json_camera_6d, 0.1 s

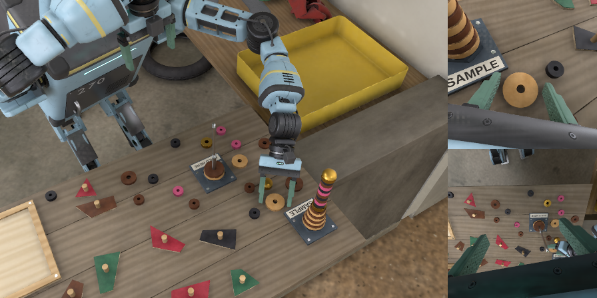R -173 -226 1025, -1 63 78, 74 -52 43, 110. L 141 141 1192, -11 99 13, -99 -12 9, 66. Base. Camera 1033, 1 -63 -78
{"right": {"position": [-0.173, -0.226, 1.025], "rotation": [-0.674, -0.580, 0.458, 0.739, -0.520, 0.429], "gripper": 0.110}, "left": {"position": [0.141, 0.141, 1.192], "rotation": [-0.107, 0.116, -0.987, -0.988, -0.121, 0.093], "gripper": 0.066}, "base": [0.000, 0.000, 0.000]}

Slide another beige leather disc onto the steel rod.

{"right": {"position": [-0.173, -0.226, 1.025], "rotation": [-0.674, -0.580, 0.458, 0.739, -0.519, 0.429], "gripper": 0.110}, "left": {"position": [0.141, 0.141, 1.192], "rotation": [-0.107, 0.117, -0.987, -0.988, -0.121, 0.093], "gripper": 0.043}, "base": [0.000, 0.000, 0.000]}
